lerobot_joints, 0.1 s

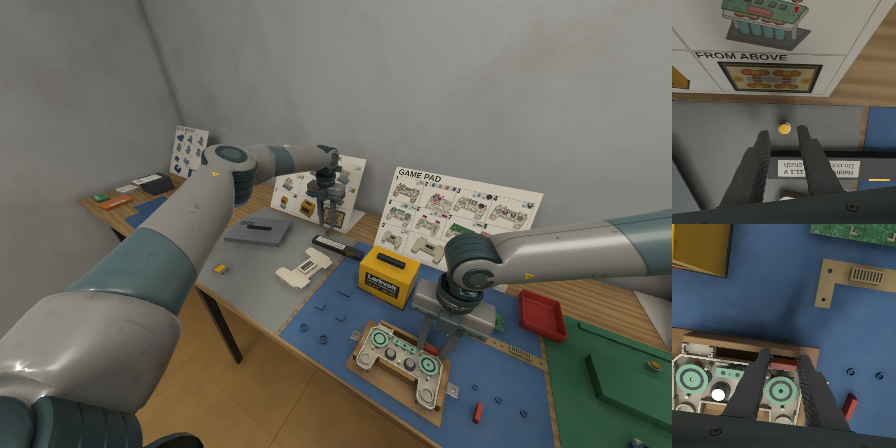R joints 107 23 -112 125 -86 69 -73, 455 -66 43, 1 0 -100, -16 -99 0, 35. L joints 100 27 -117 49 112 -79 19, 793 337 57, 0 0 -100, 2 -100 0, 33. Torso joints 603. Base. Camera 138 34 544, 77 31 -56, 38 -93 0
{"right_j1.pos": 107.1, "right_j2.pos": 23.4, "right_j3.pos": -112.2, "right_j4.pos": 125.5, "right_j5.pos": -86.2, "right_j6.pos": 68.8, "right_j7.pos": -72.5, "right_grip.pos": 28, "left_j1.pos": 99.9, "left_j2.pos": 27.0, "left_j3.pos": -117.0, "left_j4.pos": 48.7, "left_j5.pos": 111.5, "left_j6.pos": -79.3, "left_j7.pos": 18.6, "left_grip.pos": 26, "t1.pos": 602.5, "forward.pos": 0.0, "left.pos": 0.0, "turn_left.pos": 0.0}

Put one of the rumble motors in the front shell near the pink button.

{"right_j1.pos": 107.2, "right_j2.pos": 23.4, "right_j3.pos": -112.2, "right_j4.pos": 125.5, "right_j5.pos": -86.0, "right_j6.pos": 68.9, "right_j7.pos": -72.5, "right_grip.pos": 28, "left_j1.pos": 98.4, "left_j2.pos": 26.6, "left_j3.pos": -118.9, "left_j4.pos": 48.8, "left_j5.pos": 112.5, "left_j6.pos": -76.4, "left_j7.pos": 18.6, "left_grip.pos": 26, "t1.pos": 602.1, "forward.pos": 0.0, "left.pos": 0.0, "turn_left.pos": 0.0}
